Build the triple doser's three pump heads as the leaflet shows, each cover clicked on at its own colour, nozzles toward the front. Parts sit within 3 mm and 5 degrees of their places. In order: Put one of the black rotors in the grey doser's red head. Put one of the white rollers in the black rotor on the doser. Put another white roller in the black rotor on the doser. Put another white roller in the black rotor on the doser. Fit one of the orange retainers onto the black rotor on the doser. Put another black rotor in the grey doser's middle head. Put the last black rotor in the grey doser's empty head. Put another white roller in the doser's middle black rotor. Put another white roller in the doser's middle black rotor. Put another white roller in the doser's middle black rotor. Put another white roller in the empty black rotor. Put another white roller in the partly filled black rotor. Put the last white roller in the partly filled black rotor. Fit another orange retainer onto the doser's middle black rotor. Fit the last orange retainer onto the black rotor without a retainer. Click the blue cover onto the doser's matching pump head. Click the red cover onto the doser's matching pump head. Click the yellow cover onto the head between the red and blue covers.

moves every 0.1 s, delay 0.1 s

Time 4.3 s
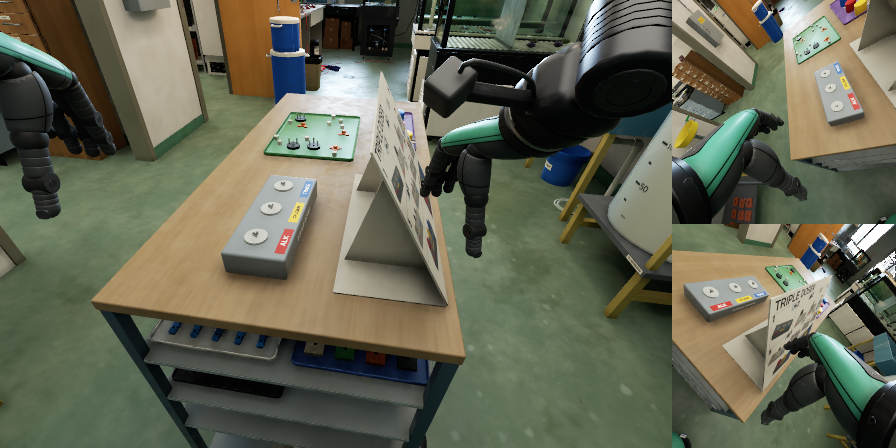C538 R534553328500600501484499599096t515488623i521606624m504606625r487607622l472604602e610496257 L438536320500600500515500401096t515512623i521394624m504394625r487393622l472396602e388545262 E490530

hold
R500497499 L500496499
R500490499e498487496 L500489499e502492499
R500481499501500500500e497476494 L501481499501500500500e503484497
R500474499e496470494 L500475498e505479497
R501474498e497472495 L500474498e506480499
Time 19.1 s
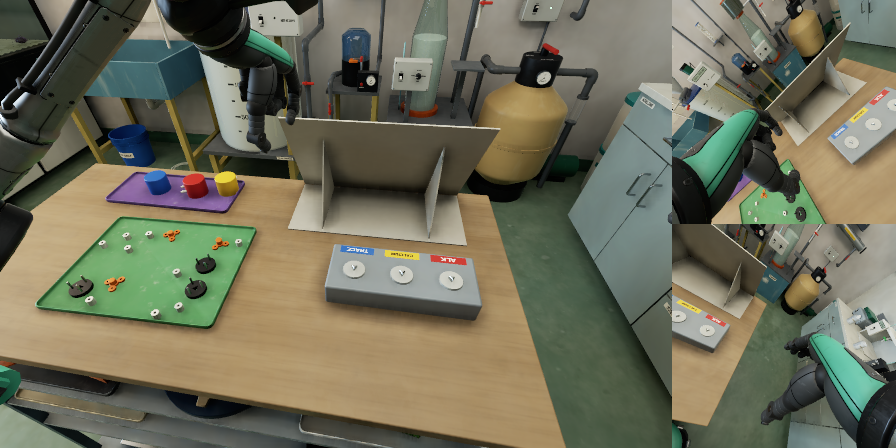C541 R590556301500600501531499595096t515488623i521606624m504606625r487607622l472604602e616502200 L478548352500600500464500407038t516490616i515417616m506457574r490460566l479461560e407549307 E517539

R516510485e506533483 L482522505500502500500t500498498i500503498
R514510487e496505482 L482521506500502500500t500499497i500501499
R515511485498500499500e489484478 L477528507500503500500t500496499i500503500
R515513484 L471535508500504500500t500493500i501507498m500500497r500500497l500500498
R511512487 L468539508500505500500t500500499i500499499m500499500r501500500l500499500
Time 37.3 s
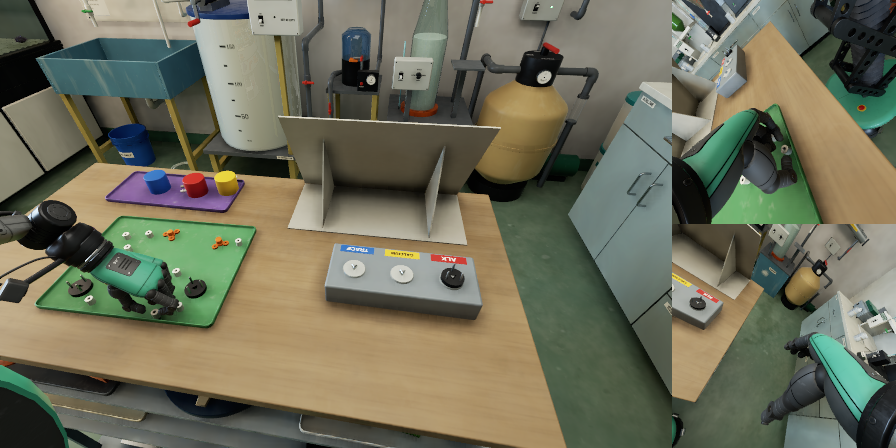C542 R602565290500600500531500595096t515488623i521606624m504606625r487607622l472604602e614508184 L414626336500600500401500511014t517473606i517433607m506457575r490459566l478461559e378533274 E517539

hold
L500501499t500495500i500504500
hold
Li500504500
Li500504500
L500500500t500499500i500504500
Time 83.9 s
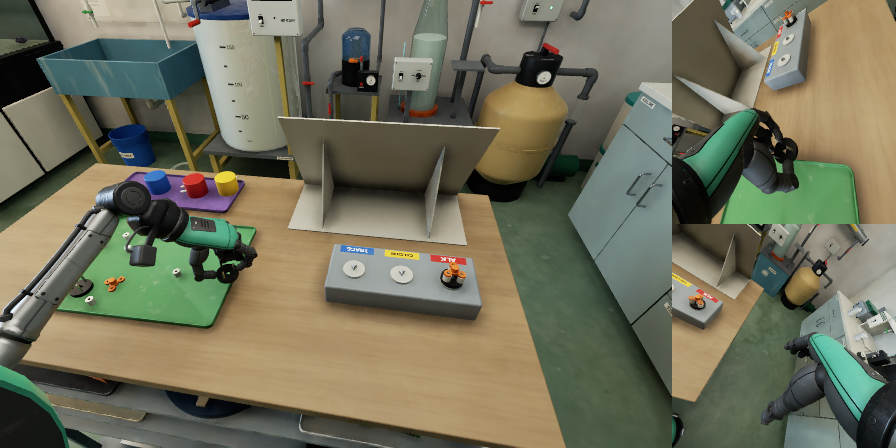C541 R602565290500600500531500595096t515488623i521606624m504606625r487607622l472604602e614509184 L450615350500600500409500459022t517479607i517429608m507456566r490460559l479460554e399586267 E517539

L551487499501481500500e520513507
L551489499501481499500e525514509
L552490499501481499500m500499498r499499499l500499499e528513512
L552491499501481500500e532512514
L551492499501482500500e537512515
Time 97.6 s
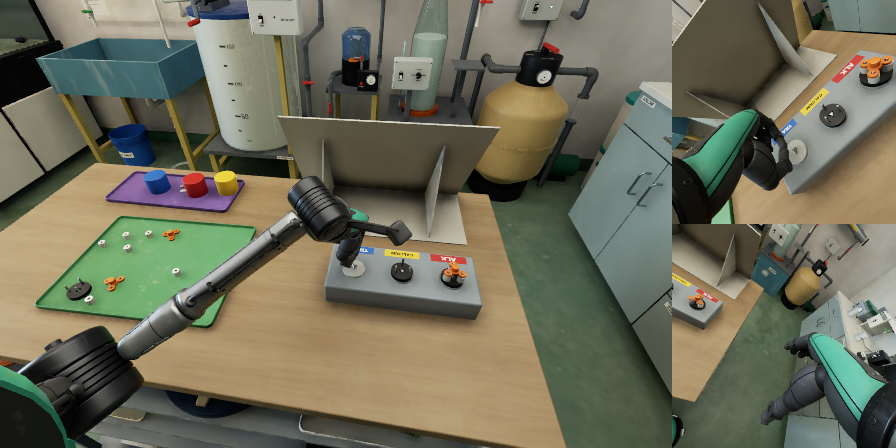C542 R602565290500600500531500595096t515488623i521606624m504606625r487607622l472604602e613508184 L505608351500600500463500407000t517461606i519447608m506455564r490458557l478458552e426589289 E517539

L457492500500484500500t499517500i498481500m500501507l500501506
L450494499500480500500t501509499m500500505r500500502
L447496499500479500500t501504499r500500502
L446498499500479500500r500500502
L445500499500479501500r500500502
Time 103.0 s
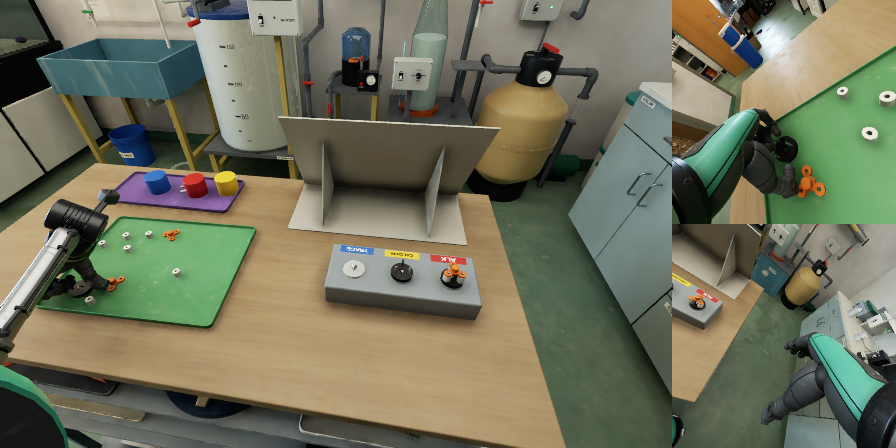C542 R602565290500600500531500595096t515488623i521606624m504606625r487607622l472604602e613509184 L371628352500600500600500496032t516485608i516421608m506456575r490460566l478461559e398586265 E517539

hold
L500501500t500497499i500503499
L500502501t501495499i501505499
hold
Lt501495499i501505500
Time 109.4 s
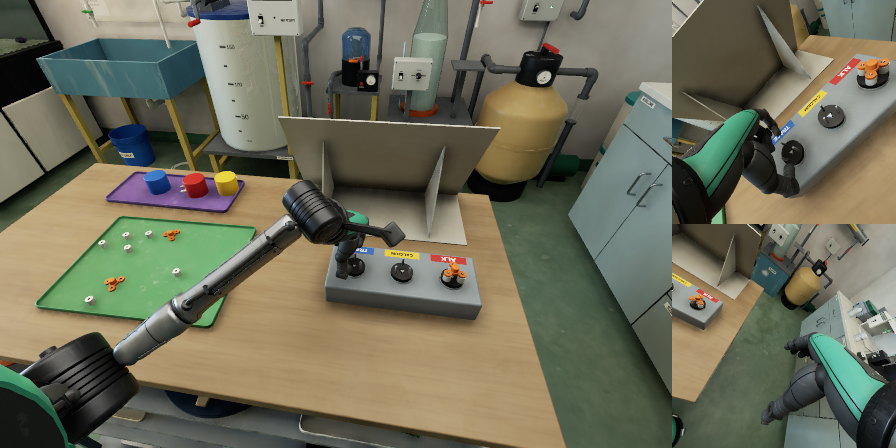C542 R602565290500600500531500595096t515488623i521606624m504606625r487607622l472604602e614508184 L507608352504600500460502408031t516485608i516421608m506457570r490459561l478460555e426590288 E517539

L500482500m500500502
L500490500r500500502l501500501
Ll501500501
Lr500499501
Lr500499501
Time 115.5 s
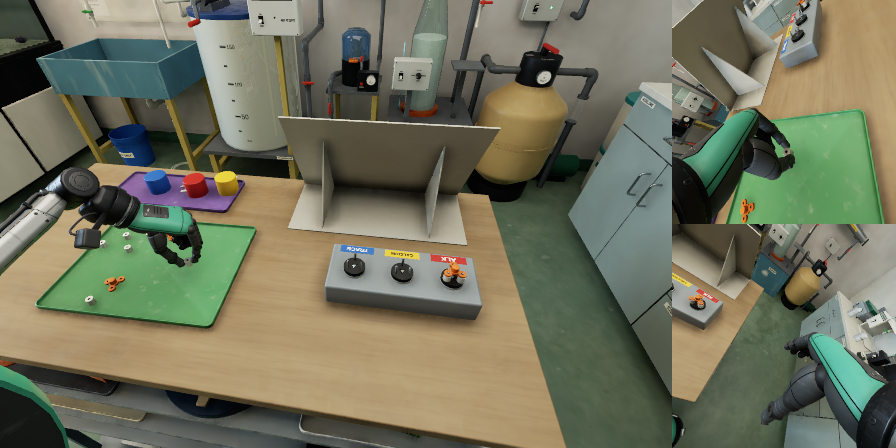C542 R602565290500600500531500595096t515488623i521606624m504606625r487607622l472604602e614509184 L427614360503600501408503461002t515467624i516442626m507456570r490460562l479461556e388572271 E517539

L550484497i501508498m500500497r500499498l500499498
L551486497500501499500
L551487497501501499500t501494499i501507498
L552487496501501499500t501495499i501506498r500499499
L552488496500502500500m500500501r500499500
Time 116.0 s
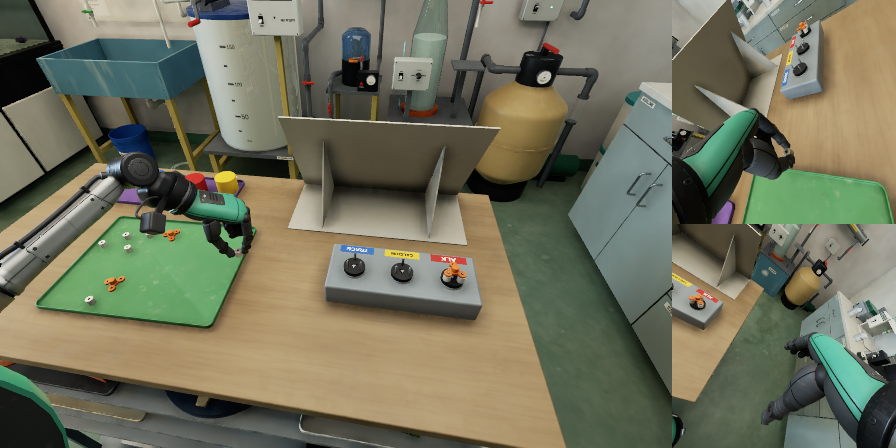C542 R602565290500600500531500595096t515488623i521606624m504606625r487607622l472604602e614508184 L455606358503600501407503463003t515467624i516443626m507456567r490459560l479460554e392573277 E517539

L552489496
L552490497500501499500
L552491496501501499500
L551492496501502499500
L552493496t500493498
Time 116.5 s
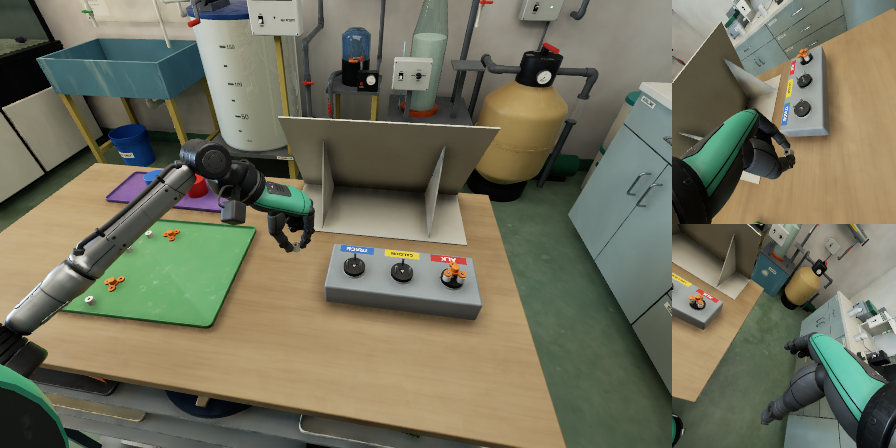C542 R602565290500600500531500595096t515488623i521606624m504606625r487607622l472604602e614508184 L483601355503600501406503466003t515467625i516443626m507456568r490459560l479460554e404578287 E517539

L552493496500501500500
L552494496500501500500i501507498m500500499
L553496496501502499500r500500499
L552498496
L549500496500501499500
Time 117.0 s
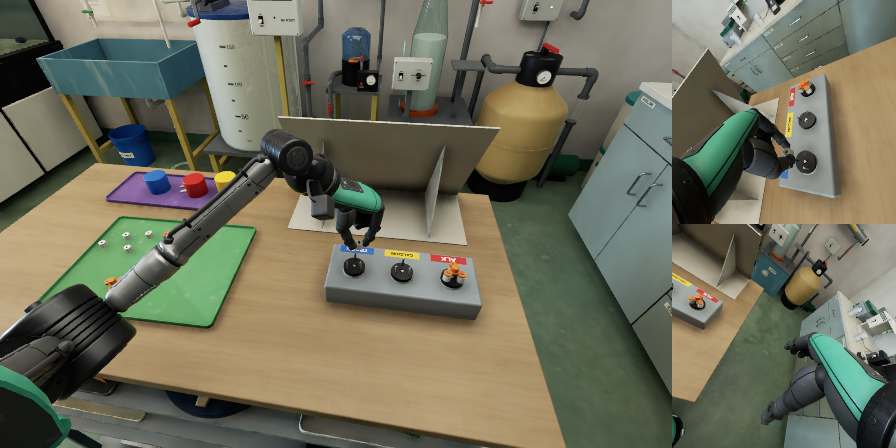C542 R602565290500600500531500595096t515488623i521606624m504606625r487607622l472604602e614508184 L512598352503600501405503469002t515467624i516443626m507456567r490459560l479460554e423581297 E517539

L542504497
L533507498501501500500
L519509498
L508510499
L501507499500500499500
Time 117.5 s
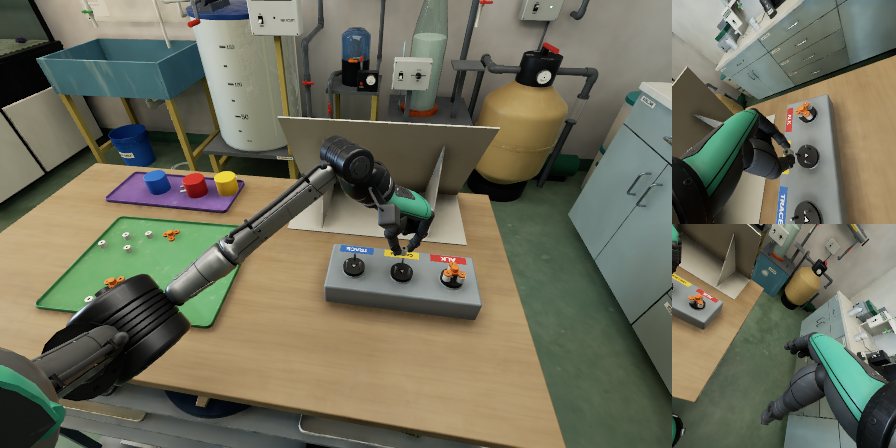C542 R602565290500600500531500595096t515488623i521606624m504606625r487607622l472604602e613508184 L530602351503600501404503471002t515467624i516443626m507456567r490459559l479460554e438581301 E517539

hold
hold
hold
L501500500
L501501500
L501504500
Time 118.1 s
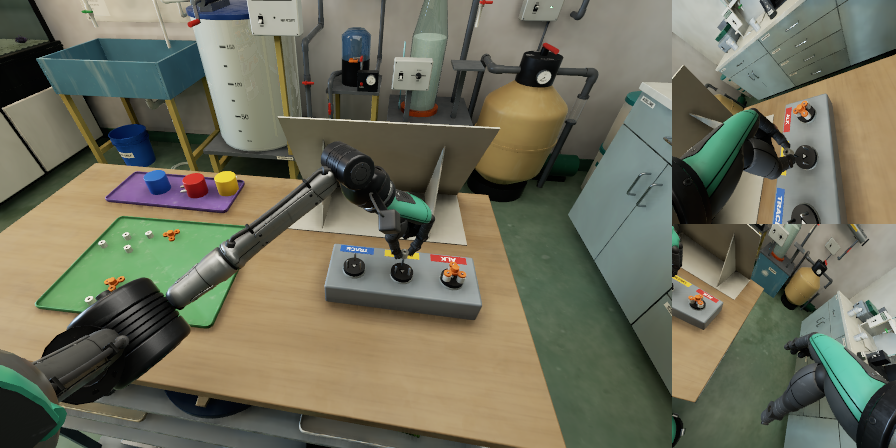C542 R602565290500600500531500595096t515488623i521606624m504606625r487607622l472604602e613509184 L530603351504600501405504471002t515467624i516443626m507456567r490459559l479460554e439582300 E517539

L500506500
L500504500
hold
L500500500
hold
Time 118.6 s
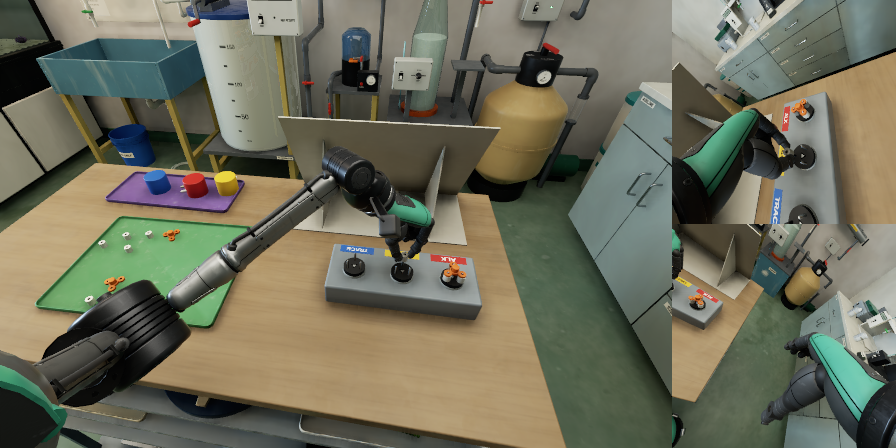C542 R602565290500600500531500595096t515488623i521606624m504606625r487607622l472604602e614508184 L530605351503600501404504471002t515467624i516443626m507456567r490459559l479460554e439582300 E517539

hold
L500504500
L499508500
L499510499
L500508499
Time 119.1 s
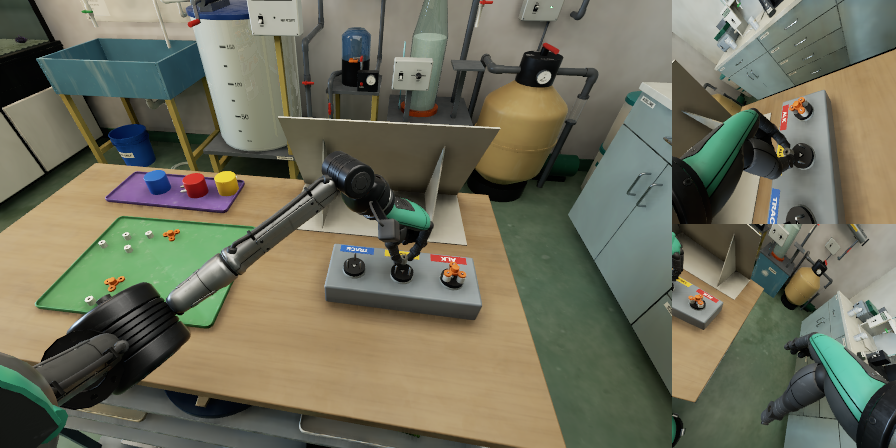C542 R602565290500600500531500595096t515488623i521606624m504606625r487607622l472604602e614508184 L530607351504600501405504470002t515467624i516443626m507456567r490459559l479460554e439583299 E517539

L500505500
L500501500t501494499i501506498
hold
hold
L500499500t501495499i501504499
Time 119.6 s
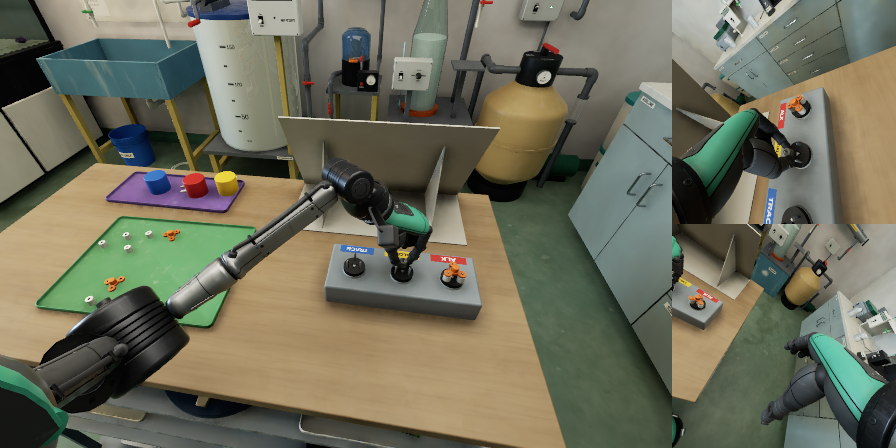C542 R602565290500600500531500595096t515488623i521606624m504606625r487607622l472604602e614509184 L530609351504600501405504470003t515467625i516443626m507456567r490459559l479460554e438584299 E517539

Lt500498500i500501500
Lt500501500i500499500
L500499500t500502500
L500498500t500502500i500498500
L500496500t500503500
L500492500t500505500i499493500m500500501r500500501l500500501
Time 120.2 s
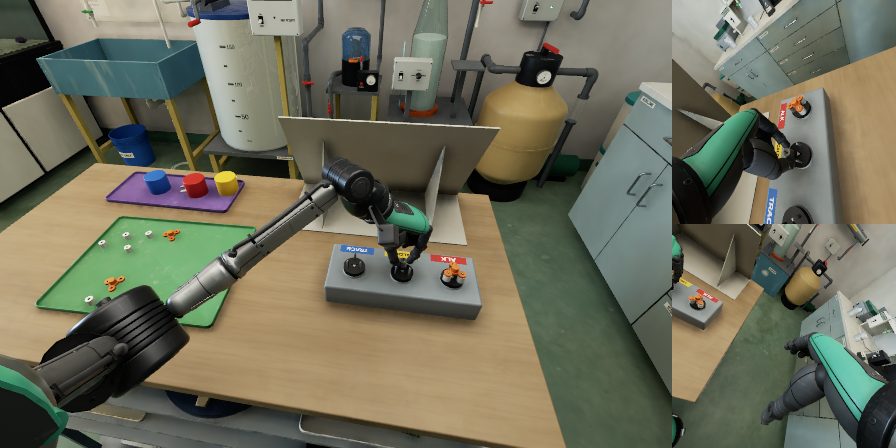C542 R602565290500600500531500595096t515488623i521606624m504606625r487607622l472604602e614508184 L530608351504600501405504470006t515469625i516441626m507456567r490459559l479460554e438584299 E517539

L497488501t500506499i499491499m500501503r500501503l500500502
L486486504500498500500t500503499i499493499m500500505r500502503
L473486507500496500500m500500505r500502503
L459490510500494500500m499500504r500500502l500500502
L450494513500493500500r500500502
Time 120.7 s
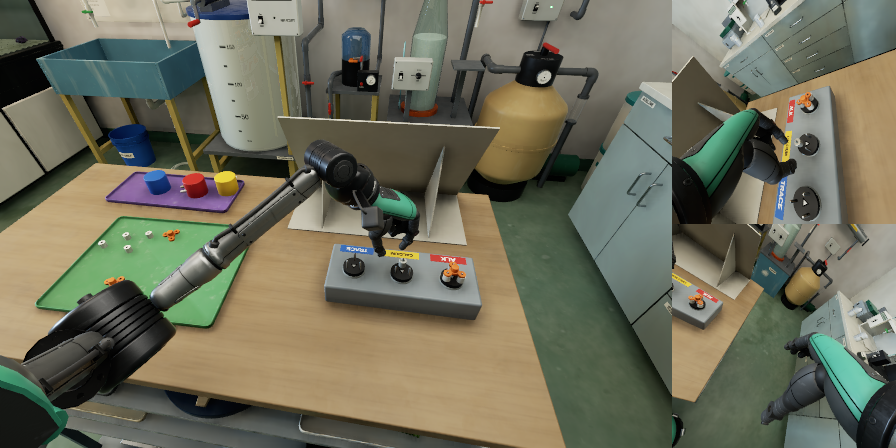C542 R602565290500600500531500595096t515488623i521606624m504606625r487607622l472604602e613509184 L522602353504600502406504467015t515474624i515432625m507457572r490461563l478460556e434582300 E517539

L446497515500492500500m500500502
L446499514499492501500r500500502l500500501
L447501514499492501500l500500501
L447502514500491500500r500499502l501501502
L446503514500491500500
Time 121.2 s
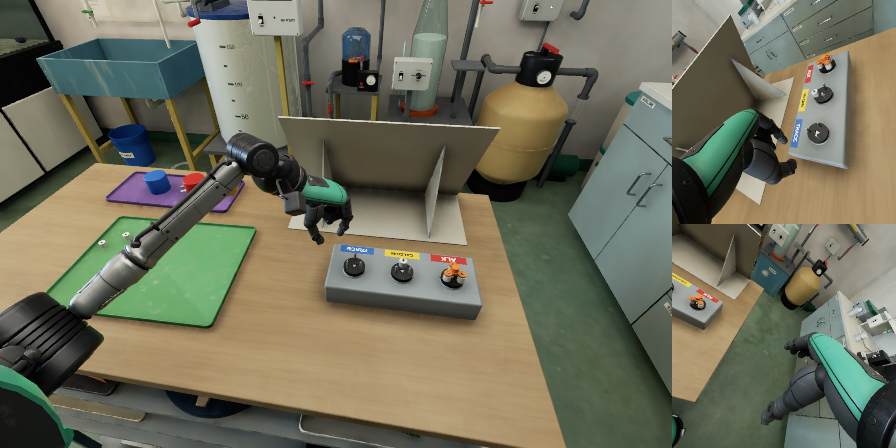C542 R602565290500600500531500595096t515488623i521606624m504606625r487607622l472604602e614509184 L493601361504600502412504453015t515474624i515432625m507457574r490460565l478460558e416580294 E517539

L446504514500492501500e476494485
L447504514500492501500
L447505514500492500500
L447505514499492500500
L447506514499491501500
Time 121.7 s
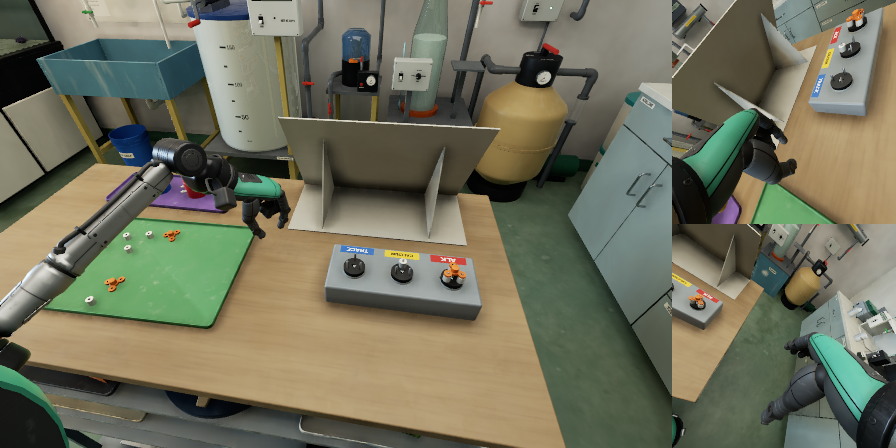C541 R602565290500600500531500595096t515488623i521606624m504606625r487607622l472604602e614509184 L464604369503600502421504439015t515474624i515432625m507457574r490460566l479461560e401577286 E517539

L447506514500491501500
L447506514500492501500
L447507514500492500500
L447508514500492500500
L447509514500492501500
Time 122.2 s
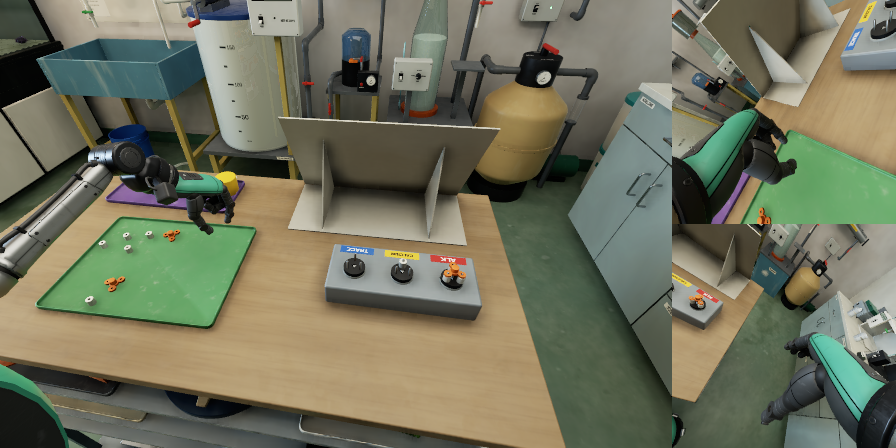C541 R602565290500600500531500595096t515488623i521606624m504606625r487607622l472604602e614509184 L435607378503600502432504427015t515474624i515432625m507457574r490460566l479461560e394572281 E517539

L447509514500491501500
L448510514500491501500
L448511514501492500500
L449513513501492500500
L451515512500492501500
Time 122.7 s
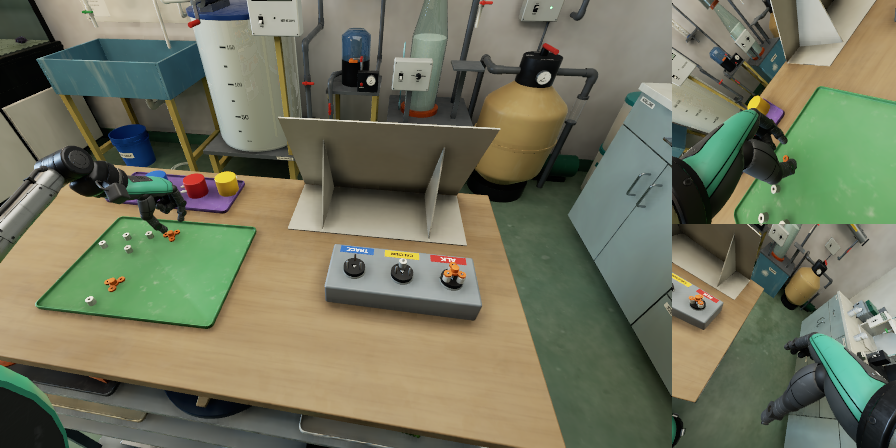C541 R602565290500600500531500595096t515488623i521606624m504606625r487607622l472604602e614509184 L406613386503600503444504417015t515474624i515432625m507457574r490460566l479461560e393570282 E517539

L459517511500493501500
L469518509500495501500
L483517505
L495514502
hold
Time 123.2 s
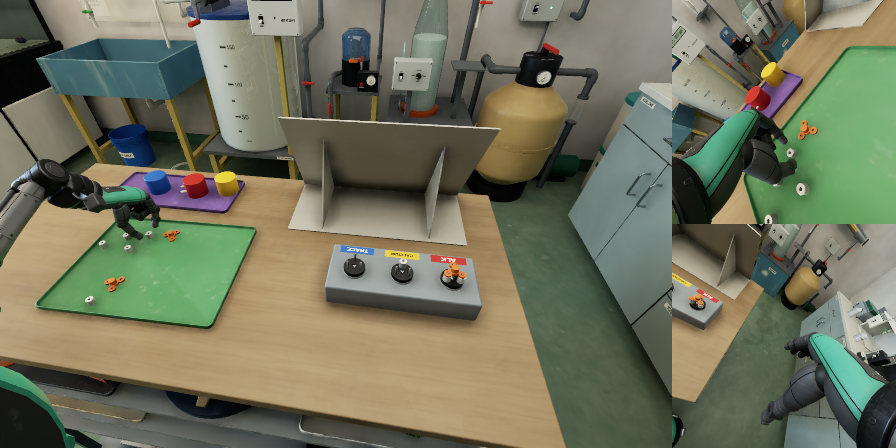C542 R602565290500600500531500595096t515488623i521606624m504606625r487607622l472604602e614509184 L389622391503600503452504412015t515474624i515432625m507457574r490460566l479461560e398568290 E517539

L500502500
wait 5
L500499500
hold
hold
hold
L500501500t500496500i500504500
L500503499
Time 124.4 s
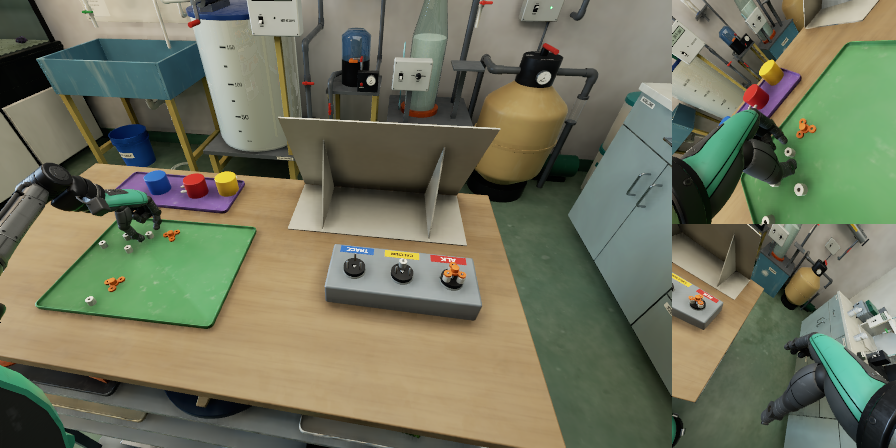C541 R602565290500600500531500595096t515488623i521606624m504606625r487607622l472604602e614509184 L389623391502600503452504413015t515474624i515432625m507457574r490460566l479461560e398568290 E517539

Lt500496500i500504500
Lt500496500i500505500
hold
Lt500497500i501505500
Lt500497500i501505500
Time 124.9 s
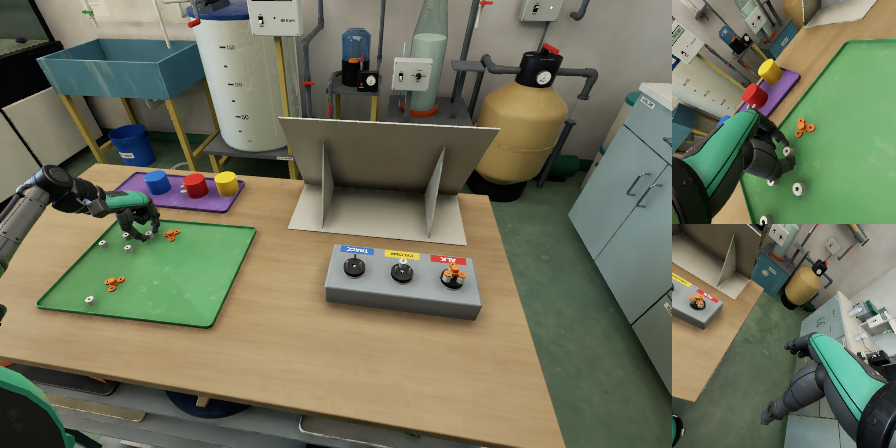C541 R602565290500600500531500595096t515488623i521606624m504606625r487607622l472604602e614509184 L389624391502600503452504413005t515468624i515439625m507457574r490460566l479461560e398568290 E517539

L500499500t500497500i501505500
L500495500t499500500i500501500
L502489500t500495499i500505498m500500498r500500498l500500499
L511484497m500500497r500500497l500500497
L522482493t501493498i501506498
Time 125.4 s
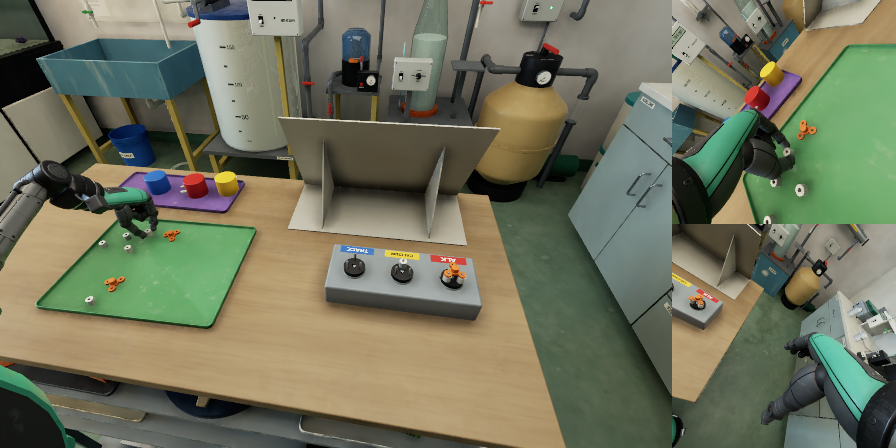C542 R602565290500600500531500595096t515488623i521606624m504606625r487607622l472604602e614509184 L390621391502600503452504412002t515466624i516443625m507457573r490460566l479461559e398568290 E517539

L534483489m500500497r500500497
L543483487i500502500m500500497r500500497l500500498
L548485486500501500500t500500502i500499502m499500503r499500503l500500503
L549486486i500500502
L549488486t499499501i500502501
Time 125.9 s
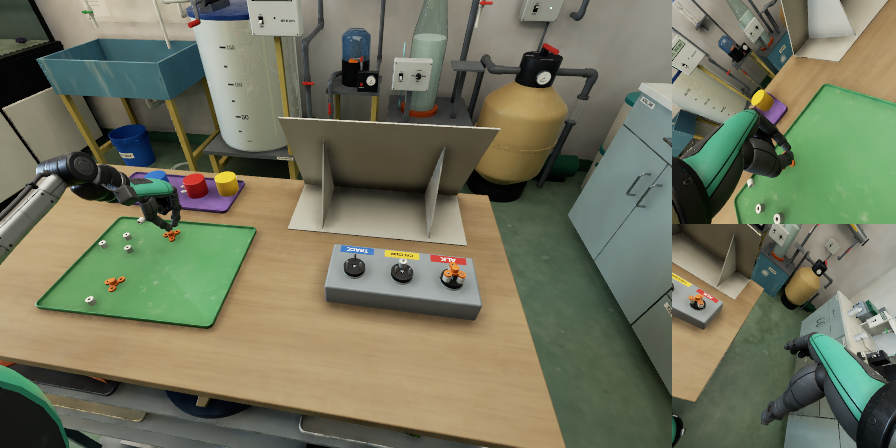C541 R602565290500600500531500595096t515488623i521606624m504606625r487607622l472604602e614509184 L411612384501600503451503413000t516462624i516446625m506457572r490460564l479461558e392570280 E517539

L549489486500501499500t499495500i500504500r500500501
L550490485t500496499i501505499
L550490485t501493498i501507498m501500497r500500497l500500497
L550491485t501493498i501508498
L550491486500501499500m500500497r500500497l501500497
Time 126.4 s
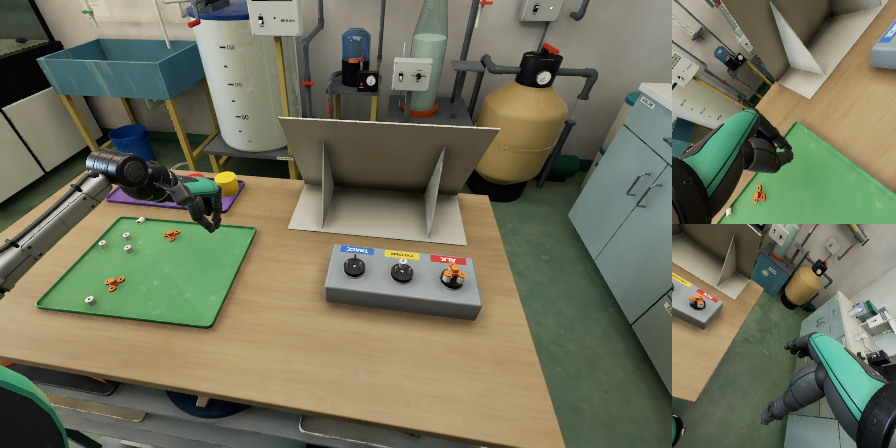C541 R602565290500600500531500595096t515488623i521606624m504606625r487607622l472604602e614509184 L438606375501600503450504413000t515460624i517449626m506457573r490460565l478461558e391572277 E517539

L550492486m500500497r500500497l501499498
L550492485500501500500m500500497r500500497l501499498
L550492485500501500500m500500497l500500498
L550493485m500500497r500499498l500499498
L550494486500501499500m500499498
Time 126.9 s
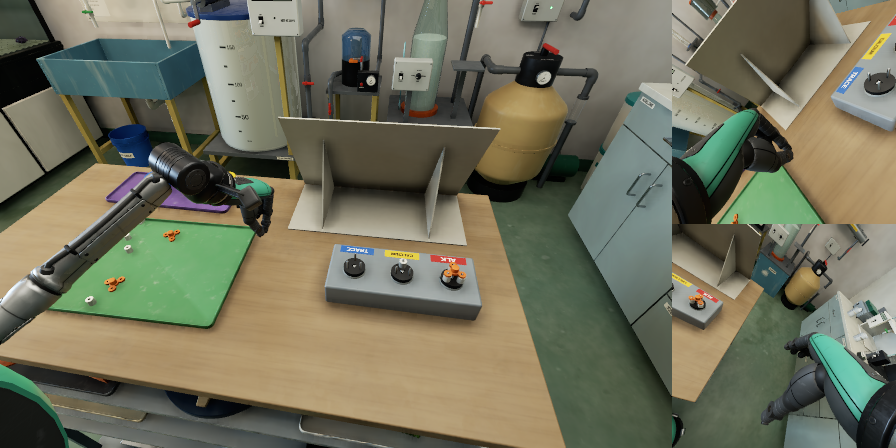C541 R602565290500600500531500595096t515488623i521606624m504606625r487607622l472604602e614509184 L465602367501600503449503414000t515459625i517449626m506457568r490460561l479460555e398577281 E517539

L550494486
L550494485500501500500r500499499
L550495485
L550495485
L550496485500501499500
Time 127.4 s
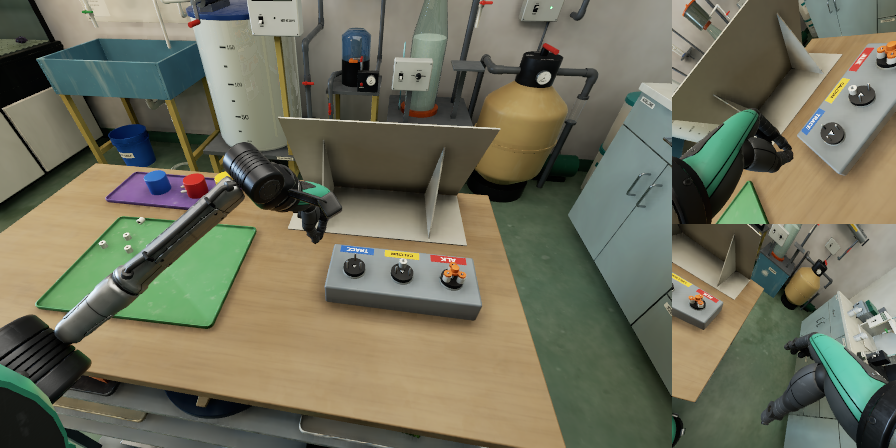C541 R602565290500600500531500595096t515488623i521606624m504606625r487607622l472604602e614509184 L493599358502600503448503415000t515459625i517449626m506456566r490459559l478459554e413583289 E517539

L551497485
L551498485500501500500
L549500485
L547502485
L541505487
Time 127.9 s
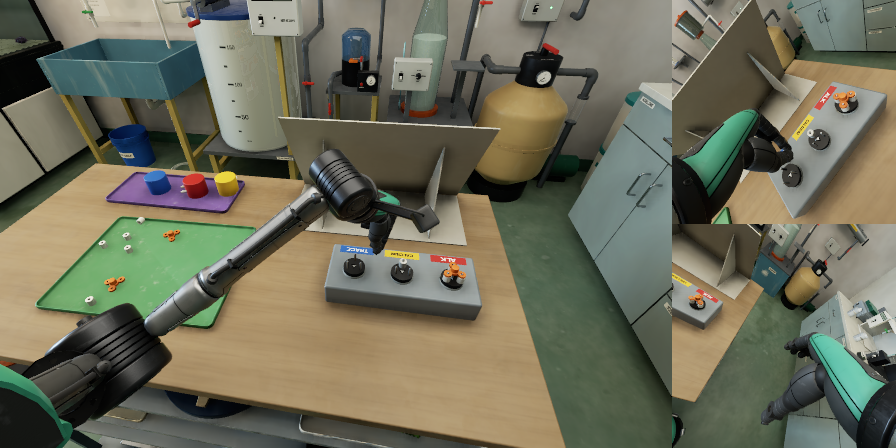C541 R602565290500600500531500595096t515488623i521606624m504606625r487607622l472604602e614509184 L520599349501600503447503416000t515459625i517449626m506456566r490459559l478459554e433587295 E517539

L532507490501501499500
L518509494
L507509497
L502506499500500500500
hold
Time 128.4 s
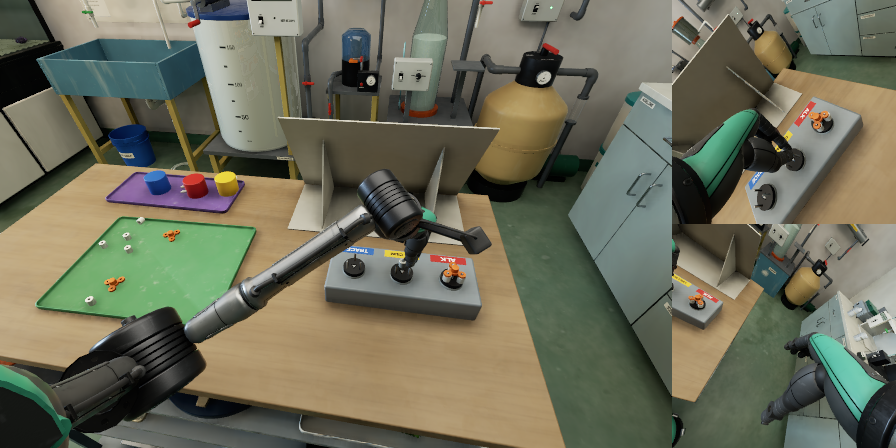C541 R602565290500600500531500595096t515488623i521606624m504606625r487607622l472604602e614509184 L532603345502600503446504416000t515459625i517449626m506456566r490459559l478459554e444588295 E517539

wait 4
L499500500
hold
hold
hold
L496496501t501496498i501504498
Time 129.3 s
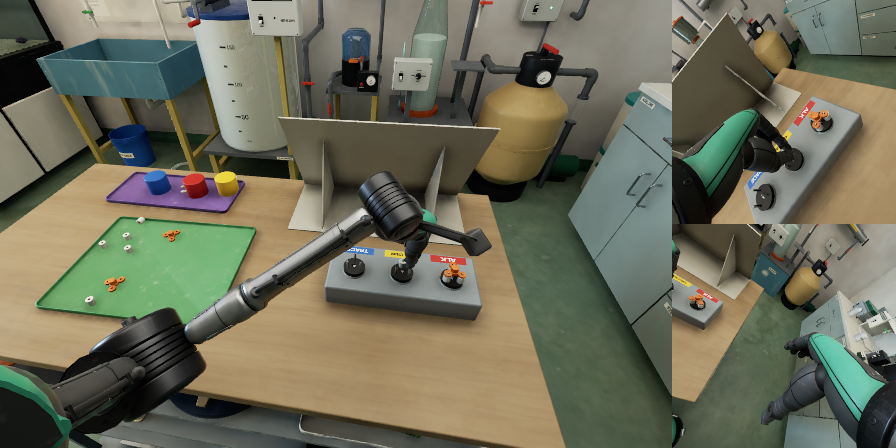C541 R602565290500600500531500595096t515488623i521606624m504606625r487607622l472604602e614509184 L532603345502600503446504416000t515459625i517449626m506456566r490459559l478459554e444588294 E517539

L491492503500498500500t500504499i499496500m500501503r500500502l500500502
L482490506499494499500t500513500i498484501m500500506r500503504l501502505
L472491510499491498500t500515500i498483500m500500506r500501506
L461494514499487497500i499487500m500500502l500501503e476500497
L454496516499484497500m500500502r500499503l500500502e472500495
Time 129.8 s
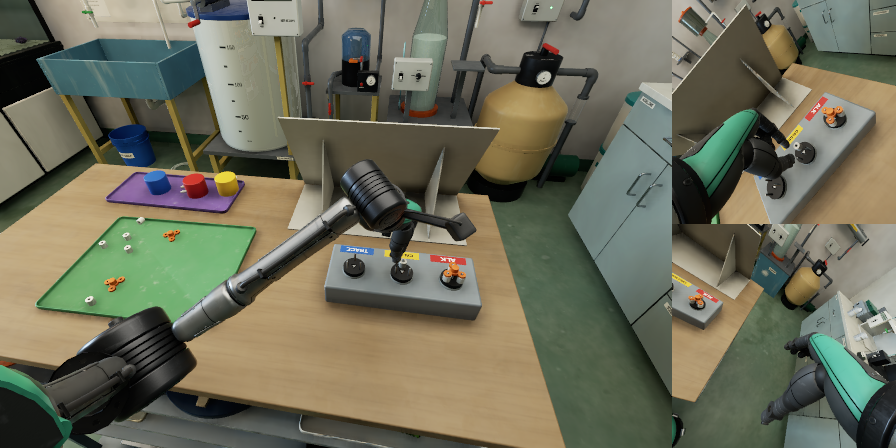C541 R602565290500600500531500595096t515488623i521606624m504606625r487607622l472604602e613509184 L524600348503600503453504412008t515469624i515437626m506456572r490461563l479461558e440588294 E517539

L451497517499483497500
L450498518499482496500
L449500518499482496500m500500501
L449501518499482497500
L450502518500482497500
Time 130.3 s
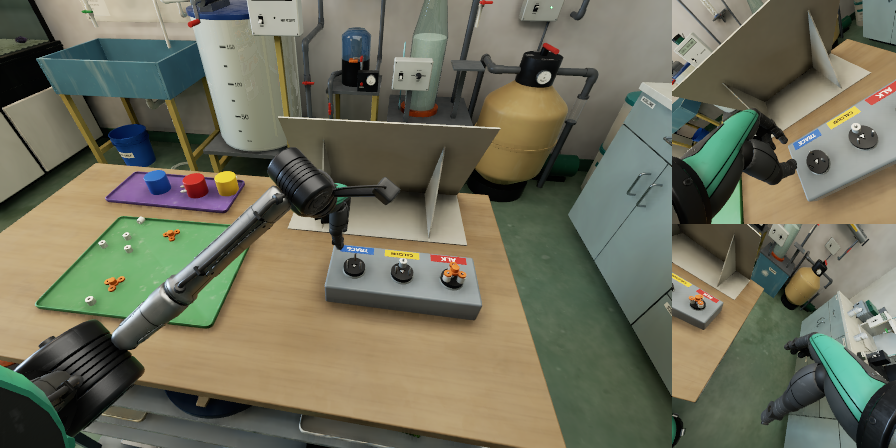C542 R602565290500600500531500595096t515488623i521606624m504606625r487607622l472604602e614509184 L498598358510599503483504401016t515475624i515431626m506456574r490460566l479461560e425588290 E517539

L450502517500482497500
L450502517500482497500
L450503517501482497500
L450504517502482497500e483497490
L450504517502482497500e485496491
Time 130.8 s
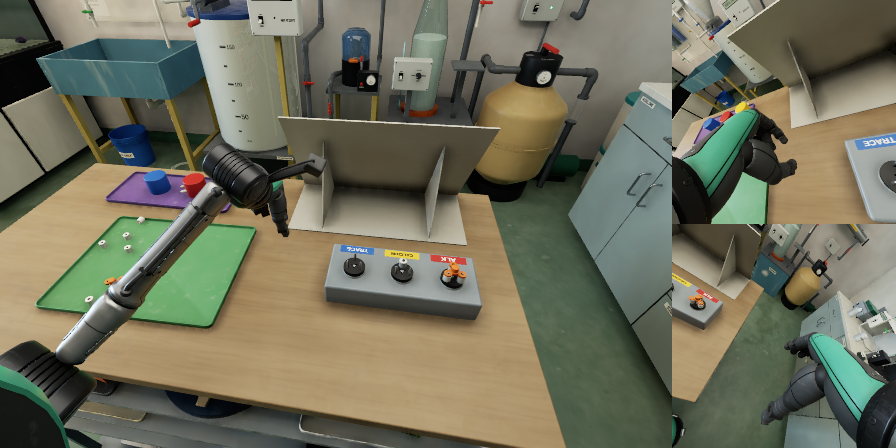C542 R602565290500600500531500595096t515488623i521606624m504606625r487607622l472604602e614509184 L471600368516599507518504402016t515475624i515431626m507456574r490460566l479461560e414588283 E517539

L450504517501482497500e489497492
L451504517502482497500e491498494
L451505517502482497500
L450506517502482498500
L451505517503482498500
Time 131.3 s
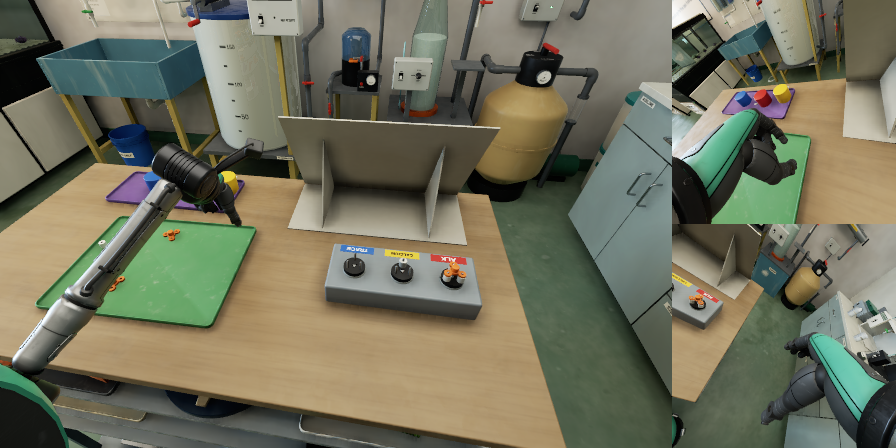C542 R602565290500600500531500595096t515488623i521606624m504606625r487607622l472604602e614508184 L444602378519597515550504414016t515475624i515431626m507456574r490460566l479461560e408587279 E517539

L451506516503482498500
L451507516503482498500
L451507517504482498500
L452508517504482498500e500495507
L453508517504482499500
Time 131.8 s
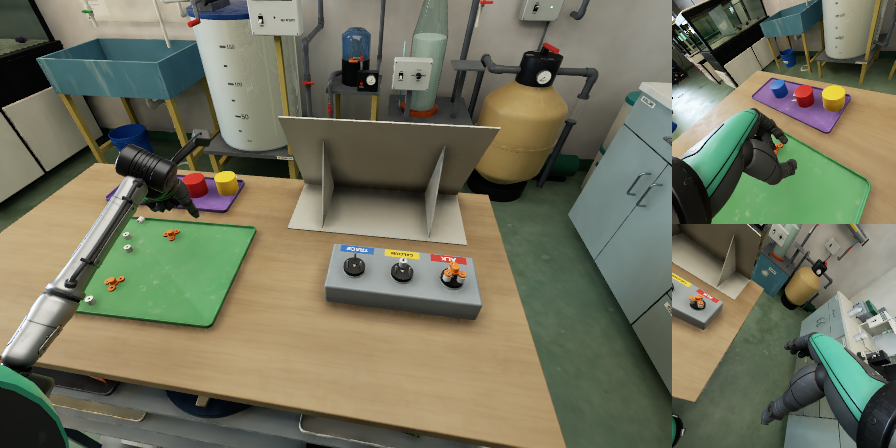C542 R602565290500600500531500595096t515488623i521606624m504606625r487607622l472604602e614508184 L417606389517595526576504435016t515475624i515431626m507456574r490460566l479461560e407586280 E517539

L452508517504482499500
L453510517504482499500
L454512516504482500500
L456514515504483500500
L464516513503487500500
